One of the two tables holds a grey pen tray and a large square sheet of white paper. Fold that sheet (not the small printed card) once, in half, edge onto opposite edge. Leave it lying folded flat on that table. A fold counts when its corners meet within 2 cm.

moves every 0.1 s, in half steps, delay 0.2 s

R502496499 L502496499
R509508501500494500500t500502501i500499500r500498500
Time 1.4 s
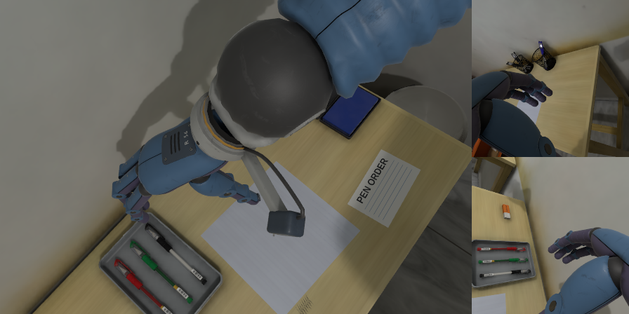C564 R480614290500600500400500492116t515473639i523611642m506611642r489611637e609514334 L427608152500600500600500508116t515527639i523389642m506389642r490388637e493593043

R520524503500486500500t500507503i500496501m500498500
R533546509501478502500t500501501i500499500
R541562512499470503500t500505502i500496501m500497500
R548572514499464503500t500497499i500501499m500499500
R550574513500464500500
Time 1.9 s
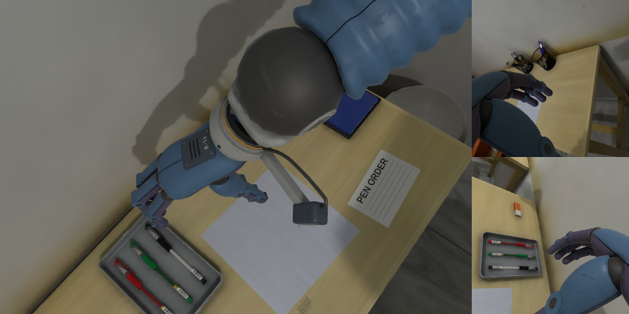C564 R484622292500600500402500480116t515477640i523608643m506609642r489610637e612518337 L427608152500600500600500508116t515527639i523389642m506389642r490388637e493593044

R550572513500464500500m500501500
R548574514500464500500
R548574514501464502500
R548574514501464502500
R543562511500468500500
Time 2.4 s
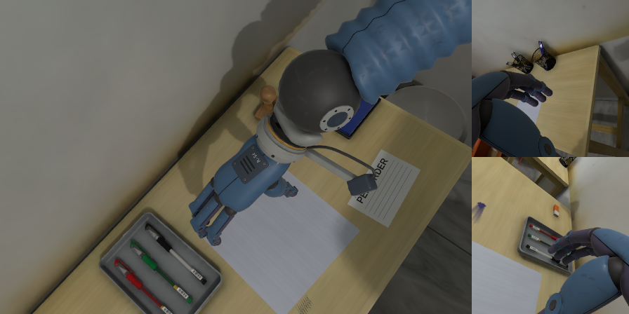C564 R497643296499600498414498448116t515475639i523609642m506609642r489610637e621536345 L427608152500600500600500508116t515527639i523389642m506389642r490388637e493594043

R534546510500474500500
R521528505500484500500
L503498497
R504498499
R502494499502500499500
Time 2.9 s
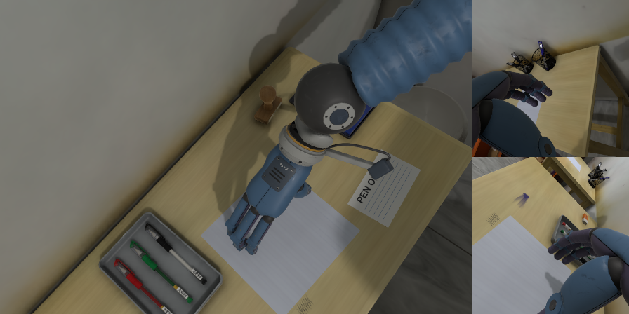C564 R505657298498600497428497430116t515474639i523609642m506609642r489610637e626550349 L427608152500600500600500508116t515527639i523389642m506389642r490388637e493594043

hold
R502496499
R504500499
R503502497
R504504494
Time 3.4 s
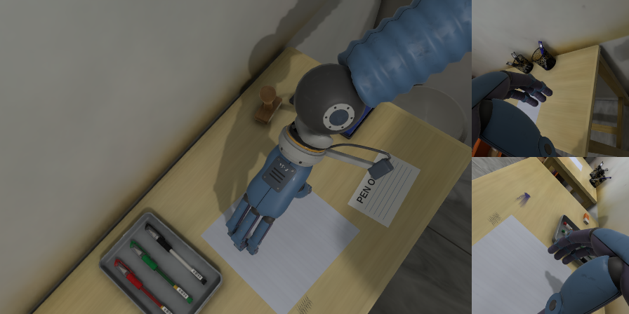C564 R505657298498600498428497430116t515474639i523609642m506609642r489610637e626550349 L427608152500600500600500508116t515527639i523389642m506389642r490388637e493594043

R505506492
R505506492
R504504494
R504504494
R504506494
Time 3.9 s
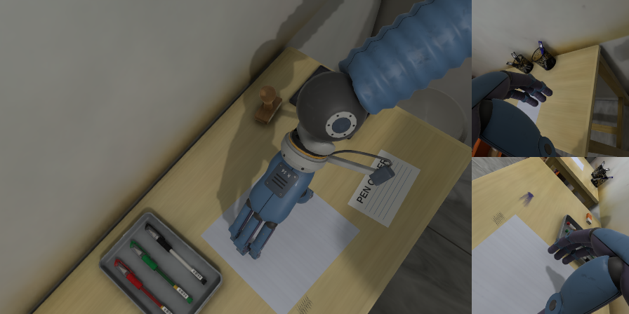C564 R506659297498600498428498430116t515474639i523609642m506609642r489610637e625550349 L427608152500600500600500508116t515527639i523389642m506389642r490388637e493594043

R504506494
R504506494
R504506494
R503508497
R503508497
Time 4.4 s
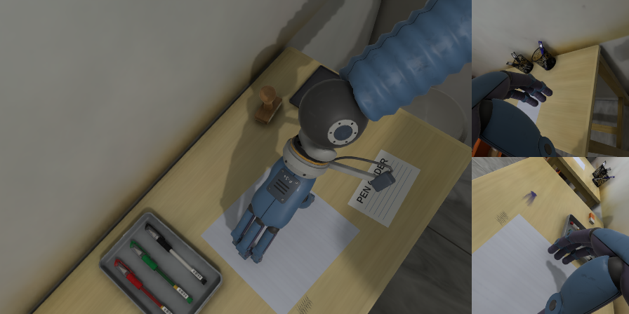C564 R507661296498600498428498430116t515474639i523609642m506609642r489610637e624550350 L427608152500600500600500508116t515527639i523389642m506389642r490388637e493594043

R501508497
R502508499
R502508499
R502506499
R501506497
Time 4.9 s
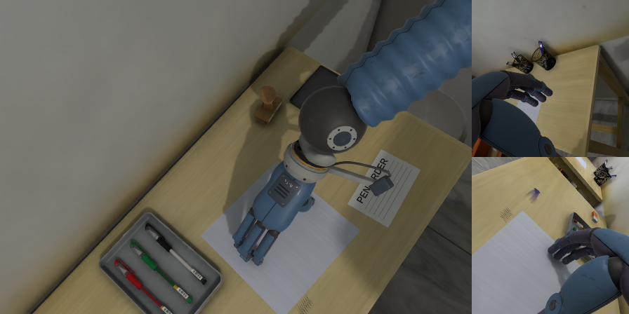C564 R507665295498600498428497430116t515474639i523609642m506609642r489610637e622551350 L427608152500600500600500508116t515527639i523389642m506389642r490388637e493594043

R502496499
hold
hold
hold
hold
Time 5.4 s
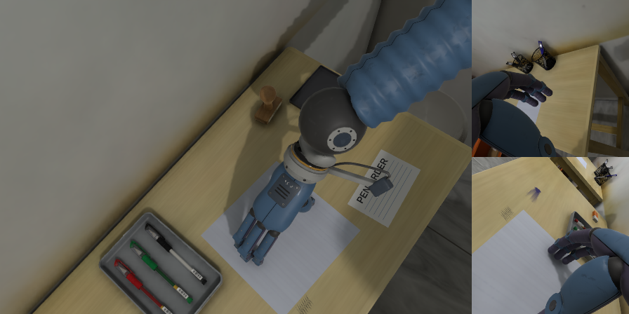C564 R507665295498600498428498430116t515474639i523609642m506609642r489610637e622551350 L427608152500600500600500508116t515527639i523389642m506389642r490388637e493594043

R501496497t500501500
hold
R501492497
R501490497t500501501
R499490496501498502500
R497494497
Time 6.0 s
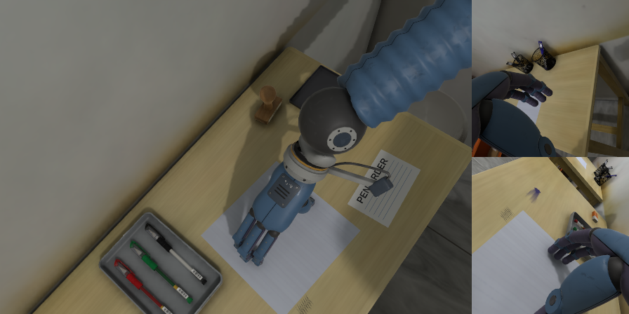C564 R507665295498600498428498430116t515475639i523609642m506609642r489610637e622551350 L427608152500600500600500508116t515527639i523389642m506389642r490388637e493594043

R499500498t500499500
R502504499
R502506499
R501506497t500501500i500499500m500499500r500499500
Rt500501500i500498500
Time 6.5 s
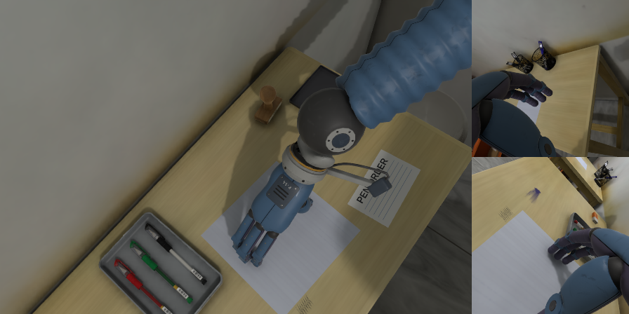C564 R506665295498600498429497430116t515475639i523609642m506609642r489610637e622551350 L427608152500600500600500508116t515527639i523389642m506389642r490388637e493594043

R502506499t500515505i500488501m500492500r500496500
R505504502499500498500t500526507i499482501m500488500r500493500
Rt500532508i499480501m500486501r500490500
R507506502500498500500t501527506i499486501r500491500
R507508502t501521503i500492500m500494500r500491500
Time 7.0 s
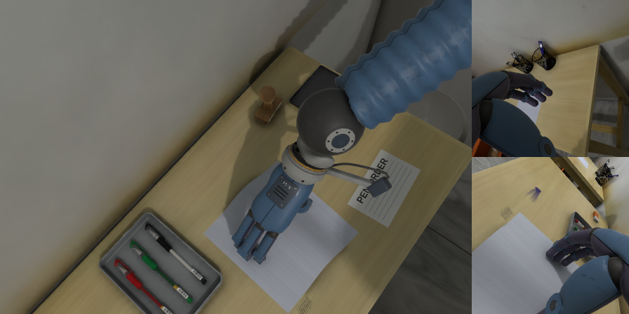C564 R507665296499600499429499430102t514481642i523596642m506600642r490604637e621551350 L427608152500600500600500508116t515527639i523389642m506389642r490388637e493594043

R507510502498500501500t501513501i500498500m500497500r500493500
R505510502t501510500r500495500
R507510502t501507503i500497500m500496500r500494500
R507510502
R508510503t501499500i501502499m500499500r500499500
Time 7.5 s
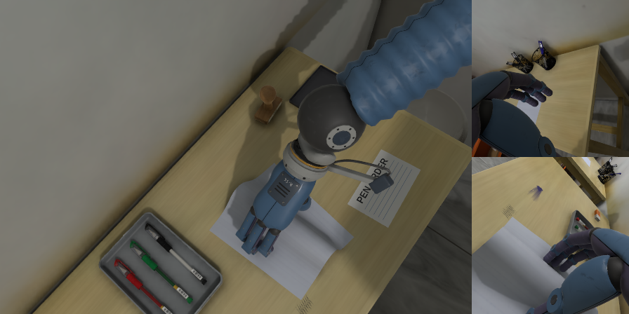C564 R508664297500600501429501430080t514494645i522587643m506592642r490592637e621550350 L427608152500600500600500509116t515527639i523389642m506389642r490388637e493594044

R508510503t501498498i501505500r500503500
R510512503t501496496i501506499m500502500r500504500
R510510503t501496496i500501500m500499500r499500500
R508508503t501500500i500498500r500497500
R508506503500500500500t501514505i499488500m500493500r500494500
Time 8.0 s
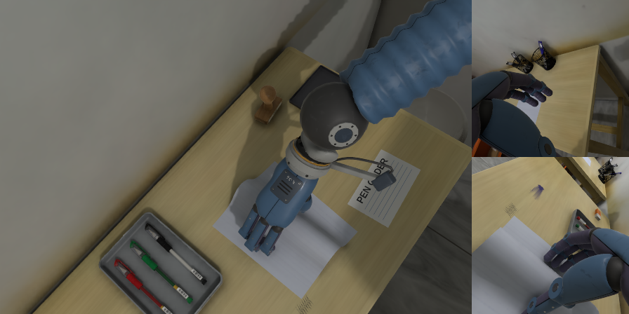C564 R509665298500600500429500430083t514493643i523591642m506592642r490591637e623549350 L427608152500600500600500508116t515527639i523389642m506389642r490388637e493594044

R510506505t501531506i499480498m500489499r500495500
R510508503t501544503i498476496m500487498r500496500
R507508502t502544501i499481496m500488498r500495500
R504506500t503539500i499488498m500491499r500494500
R502504499498500501500t504535496i500487497m500485498r500493500
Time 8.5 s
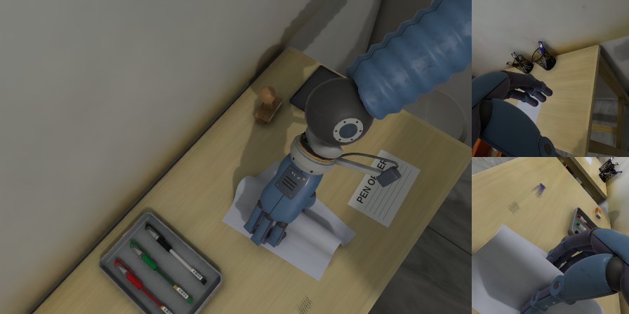C564 R511664299501600502429502430047t513511646i521567639m506579640r489585637e624549349 L427608152500600500600500508116t515527639i523389642m506389642r490388637e493594044

R500498496t503522497i500491499m500489499r500495500
R502494495t501496500i501504502m500498501r500498500
R503486497t500479501i501508504m500502503r500492500
R503482497t499470499i501513504m500507503r500494500
R503484497500498500500t499485499i501502503m500497502r500489500
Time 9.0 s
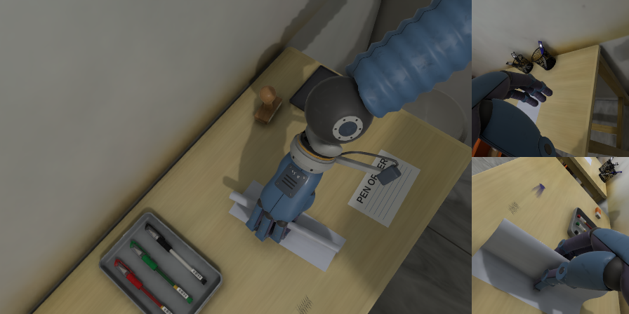C564 R511664300501600501429501430008t516539645i522559639m506566640r489577637e625548349 L426608152500600500600500509116t515527639i523389642m506389642r490388637e493594043

R501484497t500492499i501502501m500499501r500496500
R499484498t500496500i500502500m500501500r500501500
R502484499i500505500m500504500
R502484499t500501500i499500500m500500499r501500500
R502484499t500501500i500499500m500499500r500499500
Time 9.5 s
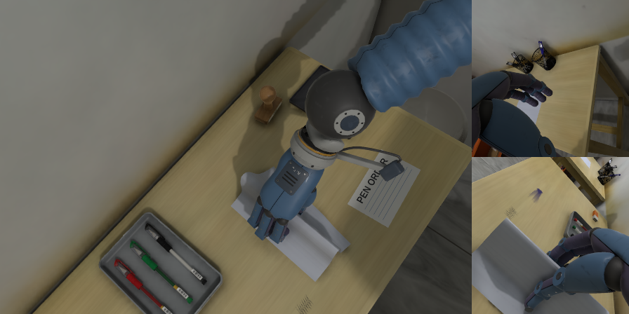C564 R510660299501600501430501429038t515514645i523568642m506568642r489569638e627548348 L427608152500600500600500508116t515527639i523389642m506389642r490388637e493594043

R502484499t501514501i499492498m500495499r500495500
R502484499t501530500i499484495m500491498r500494500
R501484497t503546495i498477492m500487496r500493500
R503484497t502538493i498480493m500487496r500493500
R504484499t502528492i498483495m500488497r500492500
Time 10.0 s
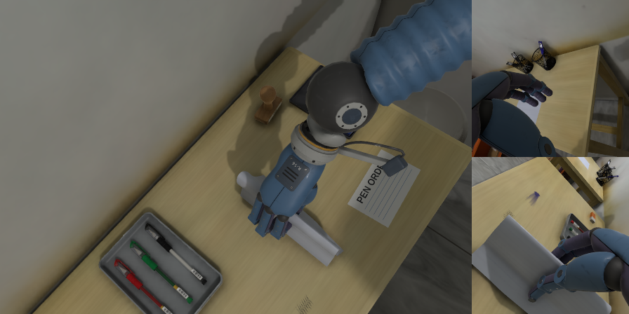C564 R511657299501600501430501429009t515535646i522556639m506562641r490564638e629547347 L427608152500600500600500508116t515527639i523389642m506389642r490388637e493594043

R502484499t502519495i498485497m500491499r500490500
R501486497t503522495i498484496m500491499r500491500
R501488497t503520496i498486496r500493500
R502488499t503517497i499488496m500494499
R502490499t502507499i500494499m500498500r500501500
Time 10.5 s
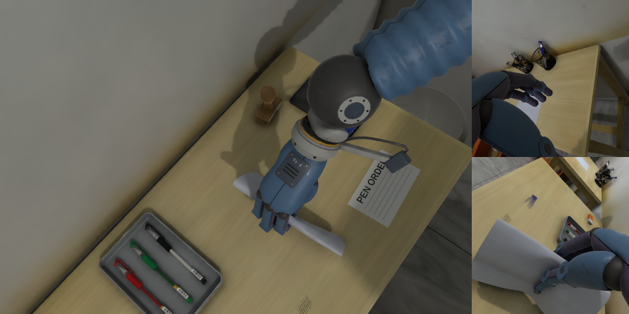C564 R511653299501600501430501429000t514540644i522552640m506552640r490551638e630546347 L427608152500600500600500508116t515527639i523389642m506389642r490388637e493594043

Rt501495500i500501501m500503501r500506500
Rt500490500i500505501m500505501r500507500
Rt500489500i500505501
Rt500492500
Rt500498500
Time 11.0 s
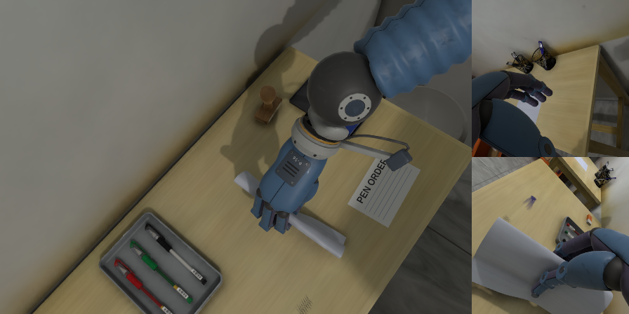C564 R511652299501600501430501429007t515532644i523554642m506555642r490555638e631546347 L427608152500600500600500508116t515527639i523389642m506389642r490388637e493594043

hold
R501494497
R503492497
hold
R504494499
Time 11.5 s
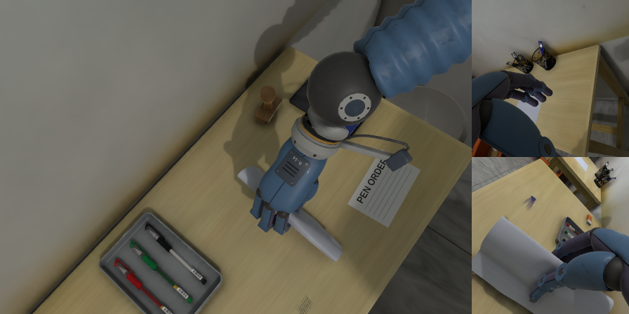C564 R511652299501600501430501429013t515527644i523556642m506556642r490556638e631546347 L427608152500600500600500508116t515527639i523389642m506389642r490388637e493594043

hold
hold
R499506496506502493500
R495516493512502487500
R492520490516502485500
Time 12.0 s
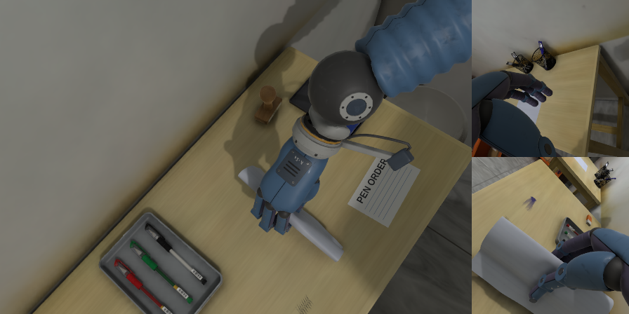C564 R511652299501600501429502429013t515527644i523556642m506556642r490556638e631546346 L427608152500600500600500508116t515527639i523389642m506389642r490388637e493594043

R489522489516502485500
R491520487513500489500
R491520487508500493500
R492518490500500500500
R495516491494500507500t500499500i500501500m500501500r500501500
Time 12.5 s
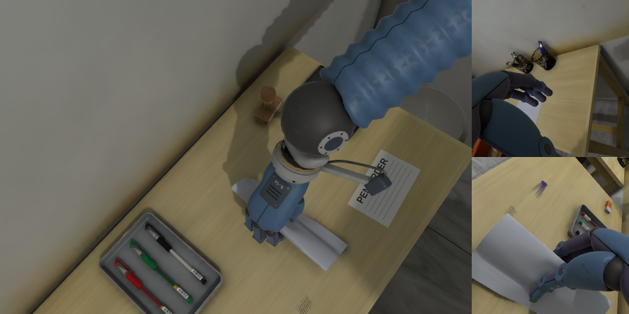C564 R509658297514598514430520431013t515527644i523556642m506556642r490556638e616543348 L427608152500600500600500508116t515527639i523389642m506389642r490388637e493594043

R497512493487500516500
R500510494482500520500
R501508497480500521500
R503506501482500520500
R503504503485500517500
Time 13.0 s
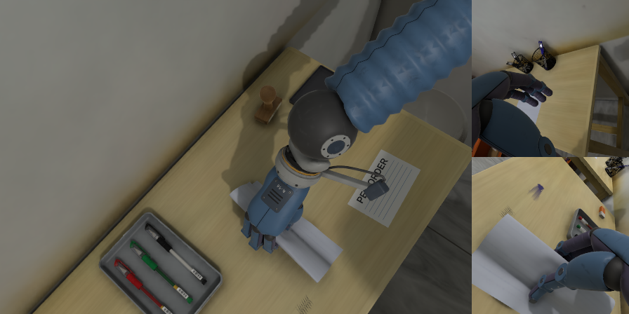C564 R507663295504600503429505430015t514527644i523557642m506557642r490557638e617546350 L427608152500600500600500509116t515527639i523389642m506389642r490388637e493594043

R503502503490500512500
R503504501494500507500
Rt500498500i500502500m500502500r500502500
R499502496t500495500i500503500m500503500r500503500
R497502493t500496500i500501500m500502500r500502499
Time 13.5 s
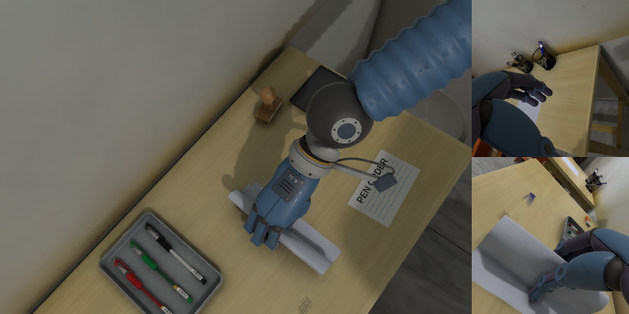C564 R507664295492599493429490431016t515526644i523557642m506557642r490558638e626554350 L427608152500600500600500508116t515527639i523389642m506389642r490388637e493594043

R497502493t499493500i500504500m500504500r500504499
R497502493t499496500i500502500m500502500r500502500
R497502493t499492500i500505500m500504500r500505500
R498502494498500501500t499495500i500502500m500502500r500502500
R496502495t500492500i500505500m500505500r500504500
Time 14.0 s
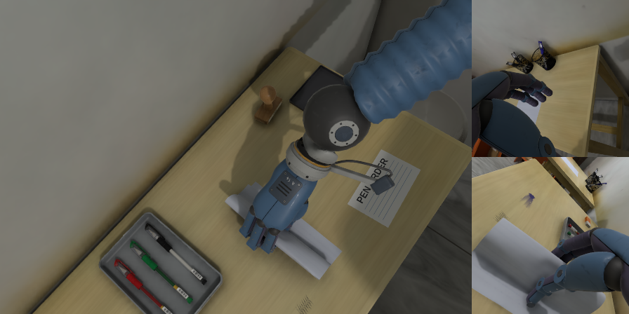C564 R505664294493600493429490431026t515521644i523561642m506561642r490562637e625553350 L427608152500600500600500508116t515527639i523389642m506389642r490388637e493594044

R496502495499500503500t500494500i500502500m500502500r500502500
R497502493497500503500t499491499i500505500m500505500r500505500
R498502494t499494499i500503500m500503500r500503500
R498502494497500503500t499491499i500505500m500506500r500505500
R498502494497500503500t500493499i500503500m499503500r500503500
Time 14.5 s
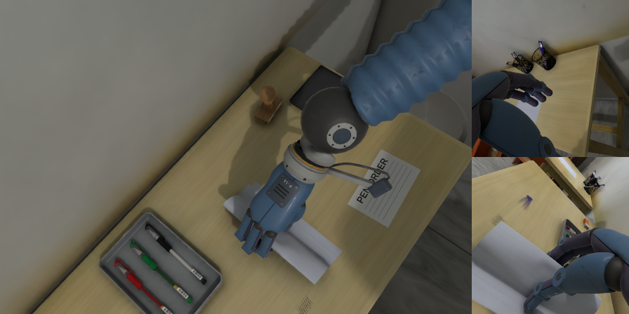C564 R504663293491599492429488431039t515513644i523567642m507567642r490568637e624554351 L427608152500600500600500508116t515527639i523389642m506389642r490388637e493594043

R498502494497498503500t499491499i500505500m499505500r500505500
R499502496497498503500i500503500m500503500
R499500496495500504500t500491499i500505500m500505500r500506500
R499500496495500504500r500503500
R498500494496500506500t500491498i500506500m500505500r500505500
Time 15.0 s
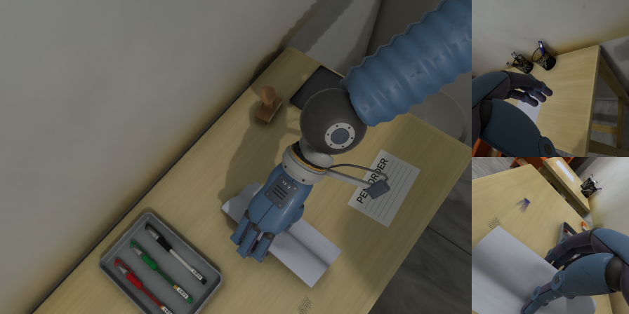C564 R503663292489599490429485431053t515505644i523573642m506574642r489574637e625557351 L427608152500600500600500508116t515527639i523389642m506389642r490388637e493594043

R500500494494500507500t500489497i500508500m500507500r500507500
Rt499489497m500507500r500507500
Rt500491498
hold
Rt501497499
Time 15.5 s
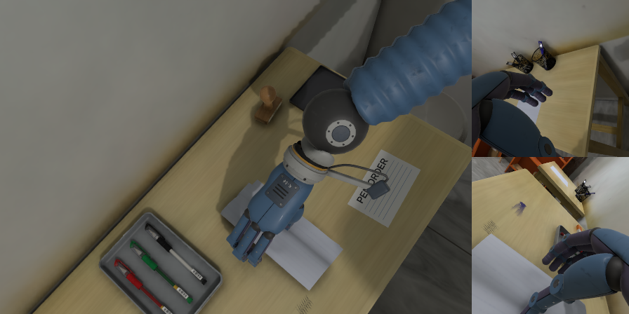C564 R502663291485598486430480432073t514495642i523583642m506583642r489584637e627560352 L427608152500600500600500508116t515527639i523389642m506389642r490388637e493594043

Rt501499500
R502502499498498501500t501500500
R506500500492494507500t501501500e514530503
R511496500485488512500t501502500
R514496503480482516500t500503501i500497500m500497500r500497500e539572502
R513496506479480519500t501505501e537578501
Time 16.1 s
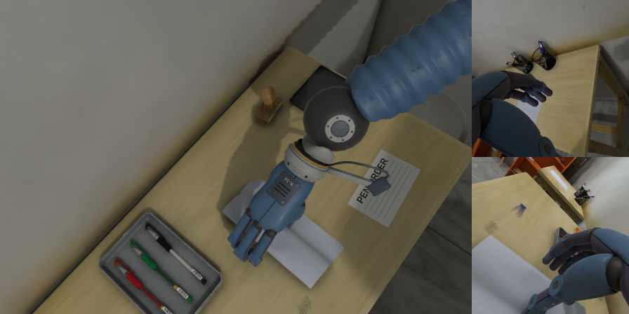C564 R503662291483597483432476430075t515494641i523584642m506584642r489584637e628561352 L427608152500600500600500508116t515527639i523389642m506389642r490388637e493594044

R513498506479480517500t500508501i500495500m500495500r500495500e532580500
R512502504482480514500t500505501i500496500m500495500r500496500e522582500
R510504503487480509500t500506501i500495500m500495500r500495500e507574502
R508506503493478503500t500505501i500495500m500495500r500495500e493562505
R506508500501482497500t500505501i500495500m500495500r500495500
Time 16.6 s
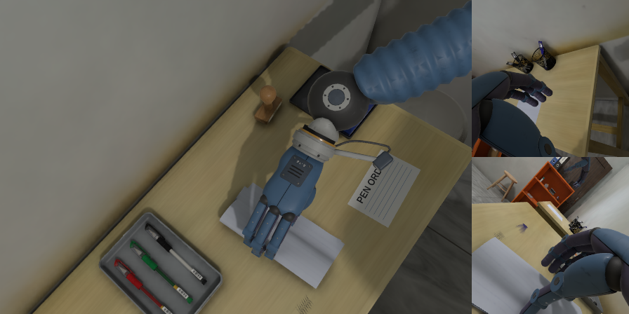C564 R505661292476590465450457425061t515502643i523578642m506578642r489579637e639579351 L427608152500600500600500508116t515527639i523389642m506389642r490388637e493594043

R502510495512492493500t500505501
R498510488521498488500t500504501i500498500m500499500r500496500
R497510486527498485500t500514502i499492498m500497499r500494500e455466511
R495510487528498485500t500513501i500494498r500496500e453468512
R495510487527500485500t500506501i500499500m500499500r500501500
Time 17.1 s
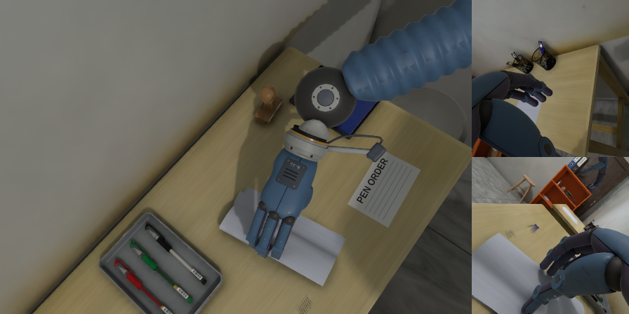C564 R506662292485595472454469417049t515508644i523572642m506573642r489572638e635581352 L427608152500600500600500508116t515527639i523389642m506389642r490388637e493594043

R497508486525500486500t500494499i501507501m500504500r500506500
R497508486523500487500t500490499i500508502m500505501r500507500
R498510488522500490500t500493499i500503501m500501501r500502500
R499510492520500490500t501490499i500503501m500503501r500503500
R500510494514500492500i500502500m500502500r500501500
